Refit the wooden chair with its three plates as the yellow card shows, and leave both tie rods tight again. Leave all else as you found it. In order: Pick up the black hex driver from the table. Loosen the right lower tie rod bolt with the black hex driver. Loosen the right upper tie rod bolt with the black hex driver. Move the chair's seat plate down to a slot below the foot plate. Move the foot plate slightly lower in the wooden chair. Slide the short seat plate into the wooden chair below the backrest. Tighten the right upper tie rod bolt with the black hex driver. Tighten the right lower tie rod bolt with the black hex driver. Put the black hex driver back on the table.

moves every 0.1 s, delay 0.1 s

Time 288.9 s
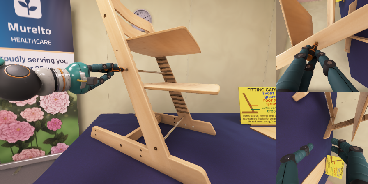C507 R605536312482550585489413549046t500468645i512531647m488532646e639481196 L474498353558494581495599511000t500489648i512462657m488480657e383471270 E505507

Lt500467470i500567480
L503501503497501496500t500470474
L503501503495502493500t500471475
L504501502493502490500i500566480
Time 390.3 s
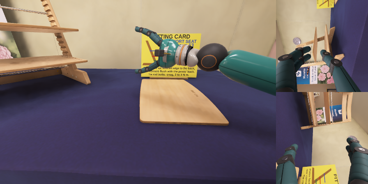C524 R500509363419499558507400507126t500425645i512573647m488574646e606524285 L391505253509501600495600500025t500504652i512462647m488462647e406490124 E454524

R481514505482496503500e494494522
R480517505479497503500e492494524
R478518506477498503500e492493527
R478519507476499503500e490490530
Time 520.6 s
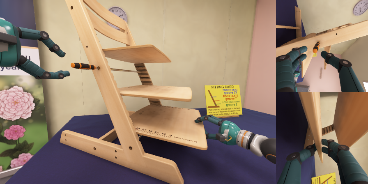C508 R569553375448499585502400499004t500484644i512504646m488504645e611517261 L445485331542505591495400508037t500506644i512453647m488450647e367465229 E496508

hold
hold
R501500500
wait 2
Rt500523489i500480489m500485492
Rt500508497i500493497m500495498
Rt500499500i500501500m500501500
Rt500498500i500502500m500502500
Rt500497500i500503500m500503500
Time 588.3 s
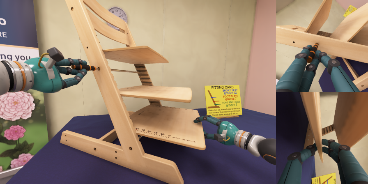C508 R568554376448498585502400499003t500485644i512505645m488505645e610517263 L456497342538495592551584483000t500489647i512464658m488489656e379467250 E496508

Lt500470475m500480501
Lm500477501
Lt500472477m500480501
Lt500471475m500477501
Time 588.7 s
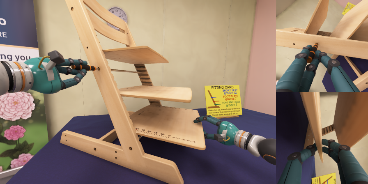C508 R568554376448498585502400499003t500485644i512505646m488505645e610517263 L456497342539495592547587485000t500489646i512464658m488489656e379466250 E496508

L500501502t500470474m500480501
L500500501500501500500t500472477m500477501
Lt500470475m500480501
L500500501500500501500t500472477m500477501
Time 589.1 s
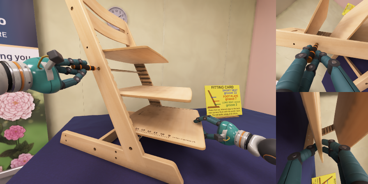C508 R568554376448498585502400499003t500485644i512505646m488505645e610517262 L456497342539495592548586484000t500489646i512464658m488489656e378466250 E496508

Lt500471476m500480501
Lt500470475m500477501
Lt500472477m500480501
Lt500471476m500477501
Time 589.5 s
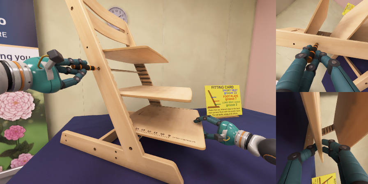C508 R568554376448498585502400499003t500485644i512505646m488505645e610517262 L456497342539495592548587484000t500489646i512464658m488489656e378466250 E496508

Lt500482487i500523498m500483502
Lt500508502i500486498
Lt500519503i500490498m500487502
Lt500517502i500490498
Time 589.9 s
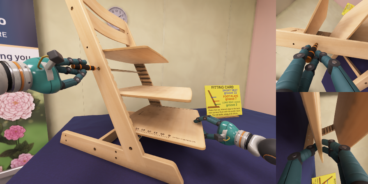C508 R568554376448498585502400499003t500485644i512505646m488505645e610517262 L456498342539496592547587484001t500491646i512458657m488488656e378466250 E496508

L499498502t500517501i500490497m500488501
Lt500505498i500490497m500488501
Lt500498496i500490496
Li500495497m500488501
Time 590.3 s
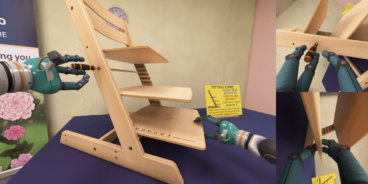C508 R568554376448499585502400499003t500485644i512505646m488505645e610517262 L456498342539495592547587484024t500508647i512448654m488486657e378466250 E496508

Lt500496498i500501498m500489501
Lt500500501i500506499
Lt500502502i500508499
Li500507499m500489501
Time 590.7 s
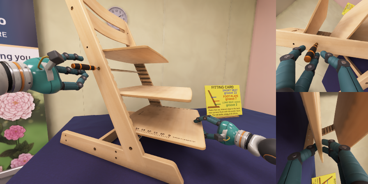C508 R568554376448499585502400499003t500485644i512505645m488505645e610517262 L456498342539495592547587485020t500504646i512449652m488486657e378466250 E496508

Lt500501501
L500499500m500489501
L499500497m500489501
L497501493
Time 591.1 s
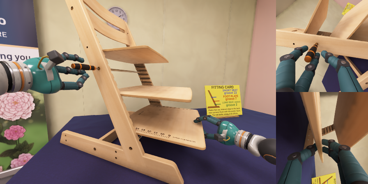C508 R568554376448499585502400499003t500485644i512505645m488505645e610517262 L456498342539495592547587485018t500506647i512454651m488487657e378466250 E496508

L495501486
L493501480499500500500
L491500479498500497500m500489501
L492499481496500492500m500489501
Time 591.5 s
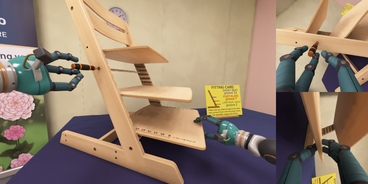C508 R568554376448499585502400499003t500485644i512505646m488505645e610517262 L453498335539496592548586484019t500506647i512454651m488485657e376466246 E496508

L495497487493500485500m500489501e493498489
L498496493490500478500m500489501e496498494
L500495498488500473500m500489500
L501493500487500470500t500499499i500499499m500489500
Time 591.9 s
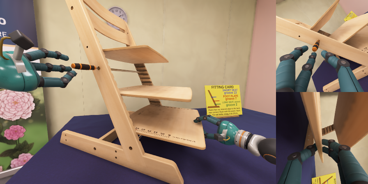C508 R568554376448499585502400499003t500485644i512505646m488505645e610517262 L451496331538497593568568474024t500506647i512454651m488475658e373464241 E496508

L502493500486500469500t500499498i500498498m500489499
L502493500486500469500t500500498i500498497m500489499
L502493500486500469500t500500498m500489498
L501493500486500469500i500499498m500489498
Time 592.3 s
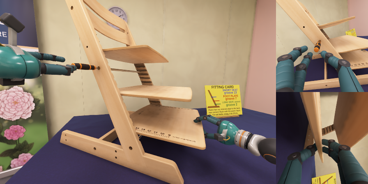C508 R568553376448499585502400499003t500485644i512505646m488505645e610517262 L452492331537499593590523464030t500505645i512453649m488464657e372465240 E496508

L499494500486500469500t500500499m500490497
L499494501486500469500m500490497
L499493501487500469500m500490496e498500496
L498493501487500469500m500490496
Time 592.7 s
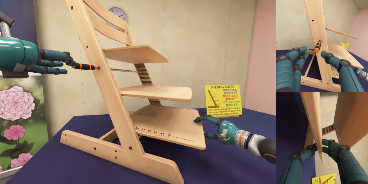C508 R568553376448499585502400499003t500485644i512505646m488505645e610517262 L452490331537502593589472465035t500505644i512453647m488453654e370467238 E496508

L497494501486500469500m500490495
L496496502486500469500m500492495
L495495502486500469500m500497497e499496495
L495496502486500469500m500502498e499491495
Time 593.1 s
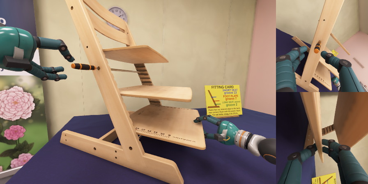C508 R568554376448499585502400499003t500485644i512505646m488505645e610517262 L451488331538504592565428476040t500505644i512453647m488443649e369468235 E496508

L495496503488500471500m500506498e499493496
L496498503489500476500m500506499e499497497
L497498501492500483500m500504499e499498497
L498498500495500489500
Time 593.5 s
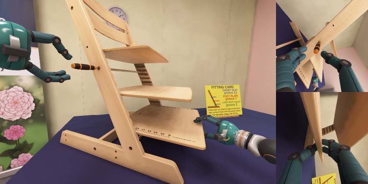C508 R568554376448499585502400499003t500485644i512505645m488505645e610517262 L449486332540505592532406491038t500505644i512453647m488448647e369465234 E496508

L499500501498500495500
hold
L500500500
hold
L500500501
L502499503e503495504
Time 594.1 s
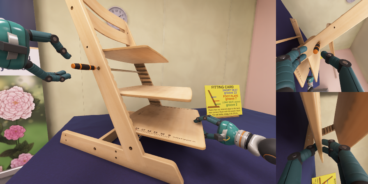C508 R568554376448499585502400499003t500485644i512505645m488505645e610517262 L449486332540505591526404494037t500505644i512453647m488449647e369465233 E496508

L504498505e505492507
L506496509500499500500e507491511
L507498513e509492515
L508499516e510494517
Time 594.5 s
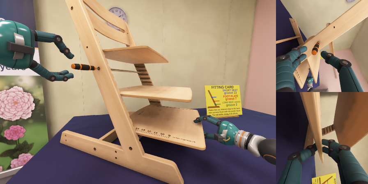C508 R568554376448499585502400499003t500485644i512505645m488505645e610517262 L450485335540505592526404494037t500505644i512453647m488449647e370463236 E496508

L507501517e509497516
L506501514
L505501511
L503501507
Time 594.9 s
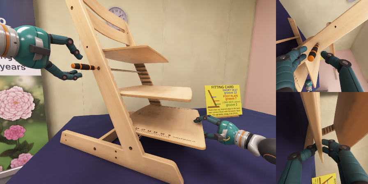C508 R568554376448499585502400499003t500485644i512505645m488505645e610517262 L453485341539505592526404494037t500505644i512453647m488449647e374461243 E496508

L501501504
hold
hold
L500500500t500497500i500504502m500504502
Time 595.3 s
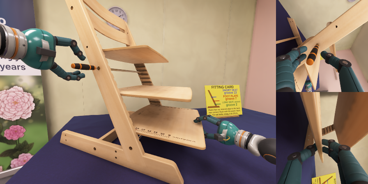C508 R568554376448499585502400499003t500485644i512505645m488505645e610517262 L454485343539505592526404494037t500505644i512453647m488449647e375461244 E496508

Lt500477498i500526509m500528509
Lt500460490i500535508m500537509
Lt500461487
Lt500469485m500526501
Lt500469480i500528498m500528499
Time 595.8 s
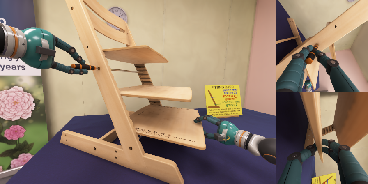C508 R568554376448499585502400499003t500485644i512505645m488505645e610517263 L454485343539505592526404494009t500489648i512466657m488461657e375461244 E496508

Lt500468479i500530497m500531498
Lt500466477i500533496m500535497
Lt500463473i500536495m500537497
Lt500461471i500538494m500541495
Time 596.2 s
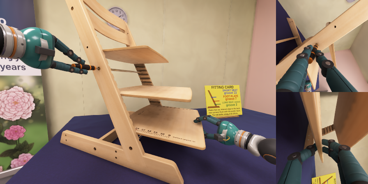C508 R568554376448499585502400499003t500485644i512505646m488505645e610517263 L454485343539504592525404493009t500489648i512466658m488461657e375461244 E496508

L501501504t500459469i500541493m500544494
L502500504t500458468i500543492m500547493
Rt500530483m500476486 L502499504t500457467i500546490m500549492e503493502
Lt500458467i500548489m500552490
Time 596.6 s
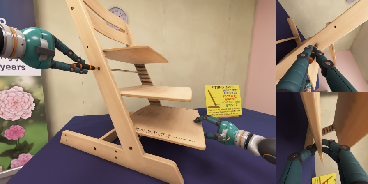C508 R568554376448499585502400499003t500485644i512505645m488505645e610517263 L454485343539504592525403493008t500489648i512467658m488462658e375462244 E496508

Lt500456465i500550488m500555488
Li500552486m500558487
Lt500455463i500555485m500559486
L503501503502500506500t500456464i500557483m500560485
